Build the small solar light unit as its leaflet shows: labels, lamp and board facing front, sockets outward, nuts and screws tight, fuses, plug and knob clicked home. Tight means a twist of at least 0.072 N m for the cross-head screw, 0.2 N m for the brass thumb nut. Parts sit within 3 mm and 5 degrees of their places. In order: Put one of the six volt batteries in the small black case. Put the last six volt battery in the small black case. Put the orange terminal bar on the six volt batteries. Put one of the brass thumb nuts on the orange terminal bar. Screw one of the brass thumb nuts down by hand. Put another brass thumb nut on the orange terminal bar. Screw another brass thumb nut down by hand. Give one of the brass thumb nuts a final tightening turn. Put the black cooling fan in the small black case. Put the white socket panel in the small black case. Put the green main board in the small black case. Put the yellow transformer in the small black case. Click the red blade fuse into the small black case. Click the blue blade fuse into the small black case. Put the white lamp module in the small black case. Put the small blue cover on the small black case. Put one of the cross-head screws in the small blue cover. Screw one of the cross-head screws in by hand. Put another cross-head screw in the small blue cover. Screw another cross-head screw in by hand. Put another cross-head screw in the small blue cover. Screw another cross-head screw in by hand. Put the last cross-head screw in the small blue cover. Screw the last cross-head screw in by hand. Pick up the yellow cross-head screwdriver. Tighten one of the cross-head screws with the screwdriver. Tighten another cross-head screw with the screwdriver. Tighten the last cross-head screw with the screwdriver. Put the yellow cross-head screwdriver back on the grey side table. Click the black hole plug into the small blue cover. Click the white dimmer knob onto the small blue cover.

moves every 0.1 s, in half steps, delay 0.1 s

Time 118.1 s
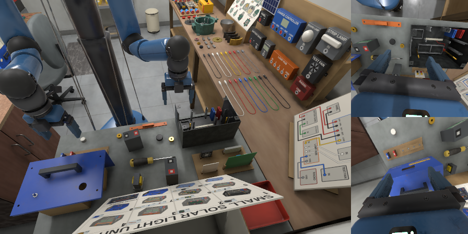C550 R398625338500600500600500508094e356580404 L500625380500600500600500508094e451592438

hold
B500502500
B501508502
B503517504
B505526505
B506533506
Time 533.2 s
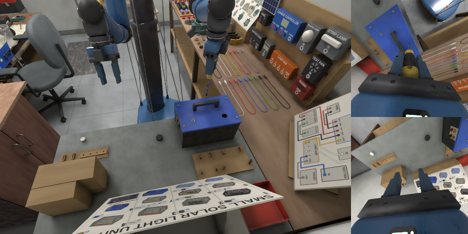C550 R435603383507593463600493501046e431593471 L531602400500600500536500593033e524565477

L431508489500408500500
L431508489500410500500
R499500502 L435508490500416500500
L442506490499424502500
L452504491499436502500
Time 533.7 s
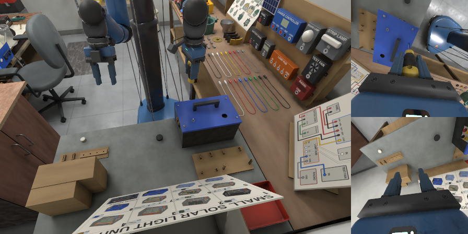C550 R431604383500593463600500501046e431594472 L512605397501600501453500588033e515563475

L463504494500450500500
L476504498500468500500
L486500498500482500500
L496498499500492500500
L500498500
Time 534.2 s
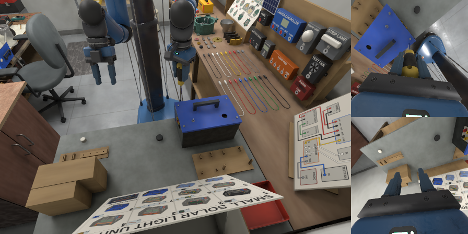C550 R431604383500593463600500501046e431594472 L503606395500600500422500562033e511561473

hold
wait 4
R502500501
hold
hold
hold
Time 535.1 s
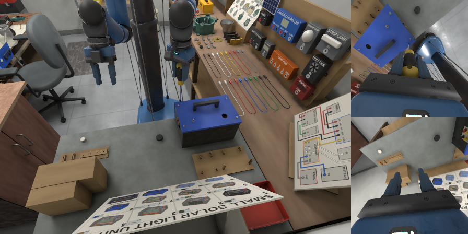C550 R431604384500593463600500501046e431594472 L503606395500600500421500562033e511561473

L492504494
L486510488
L488514490
L492516494
L497512495497498500500
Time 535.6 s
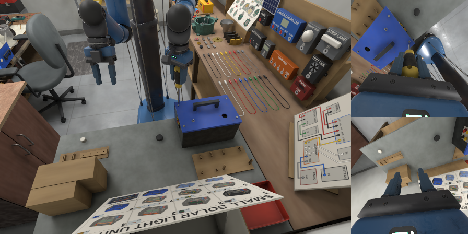C550 R431604384500593463600500501046e431594472 L500609393500600501421500562033e510559472

L498510499497506500500
R502498501 L500508500500548500500
L500508500500590500500
L500508500500608500500
L500506500500612500500
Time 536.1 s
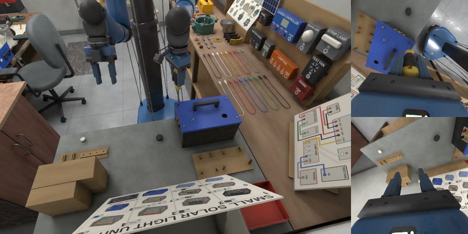C550 R431604384500593463600500501046e431594472 L500610393500600500447500585033e510559472

L502506501500612500500
L502506501500612500500
L502506501500612500500
L502506501500612500500
L502506501500612500500
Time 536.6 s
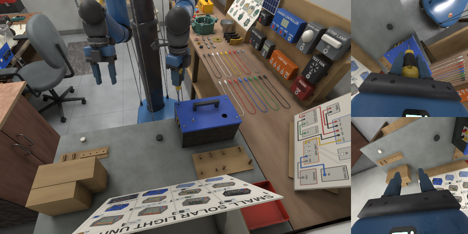C550 R431604384500593463600500501046e431594472 L500610393501600500549500587033e510559472

L501506498500612500500
L501506498502612501500
L500506500500610500500
L500506500500612500500
L500506500500604500500
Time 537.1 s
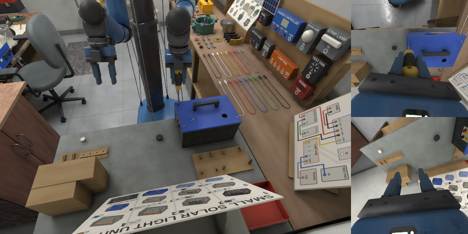C550 R431604384500593463600500501046e431594472 L500610393501600500599499488033e510559472

L500506500500564500500
L500506500500524500500
hold
hold
L500506500502530501500
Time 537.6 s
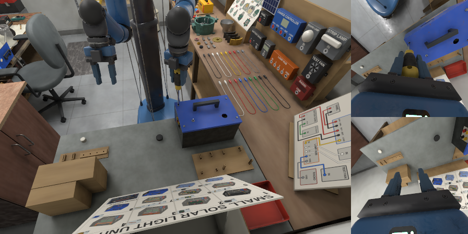C550 R431604384500593463600500501046e431594472 L500610393501600500587499451033e510559472

L500506500502558501500
L500506500500568500500
L500506500500566500500
L502506501500542500500
hold
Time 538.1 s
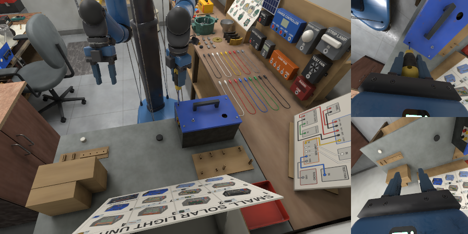C550 R431604384500593463600500501046e431594472 L500610393500600500554500416033e510559472

hold
L500504500500496500500
L500502500500490500500
L500496500500492500500
L500486500500496500500
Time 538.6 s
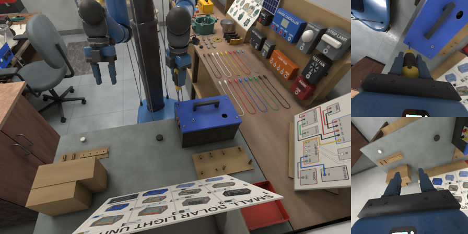C550 R431604384500593463600500501046e431594472 L501610393500600500555500417033e510559472

L500478500
L499474502
L500474503
L500478500
hold
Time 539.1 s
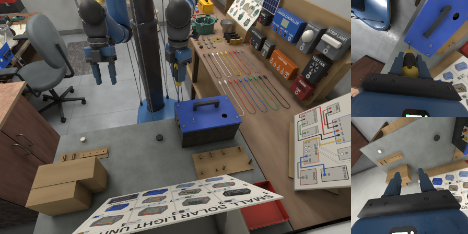C550 R431604384500593463600500501046e431594472 L500605393500600500556499417033e510559472

L500498500
hold
hold
hold
B504498500
B510495500
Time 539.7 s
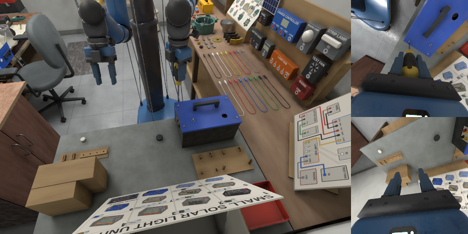C550 R431604384500593463600500501046e431594472 L501604393500600500556500417033e510558471

B517492500
B523490500
B528488500
L502502494 B530486500
B531486500
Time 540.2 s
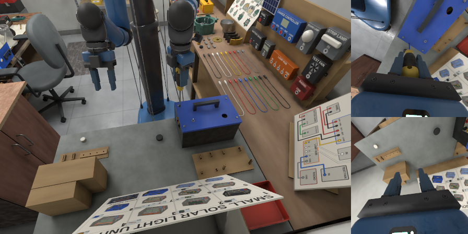C550 R433604373501593463600500501046e433594461 L503604382500600500556499417033e512558460

B529487500
B526489500
B521490500
B515493500
B508496500
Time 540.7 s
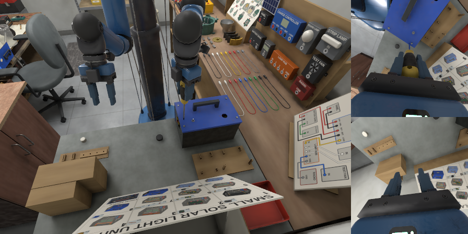C550 R437604356500593463600500501046e436594445 L506604365500600500556500417033e515558444

hold
hold
hold
hold
hold
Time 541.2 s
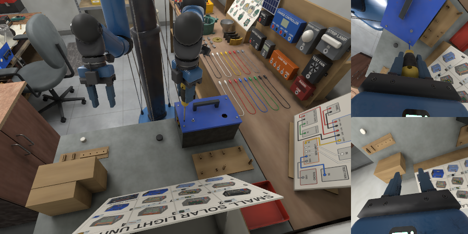C550 R437604354500593463600500501046e436594442 L506604363500600500556499417033e515558442

hold
hold
hold
hold
hold
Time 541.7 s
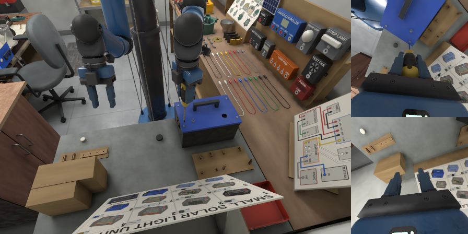C550 R437604354500593463600500501046e436594442 L506604363500600500556500417033e515558442

L500498503500488500500
L502500501500474500500
L502502501500454500500
L502502501500434500500
L502500501500420500500
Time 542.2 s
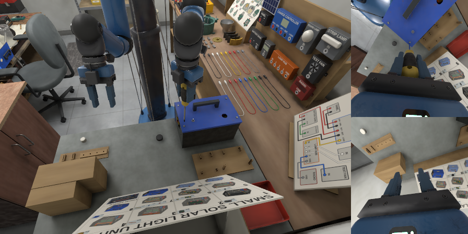C550 R437604354500593463600500501046e436594442 L506604363500600500572500431033e516559442

L502500504500412500500
L502500504500410500500
L502500504500410500500
L503500503499408502500
L503502503499408502500
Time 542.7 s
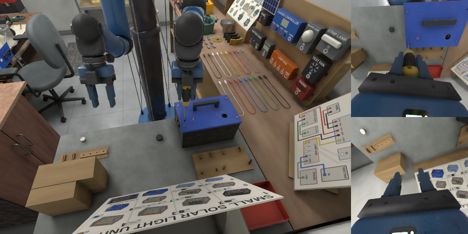C550 R437604354500593463600500501046e436594442 L507604364501600500600499498033e516559442

L502502504500410500500
L503502505500410500500
L502500504500408500500
L502500504500408500500
L502500504500410500500
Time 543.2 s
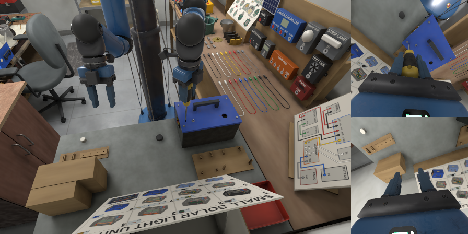C550 R437604354500593463600500501046e436594442 L508605365500600500558500582033e516561443

L502502504500410500500
L502502504500408500500
L502502504500410500500
L503500503500412500500
L503500503500418500500
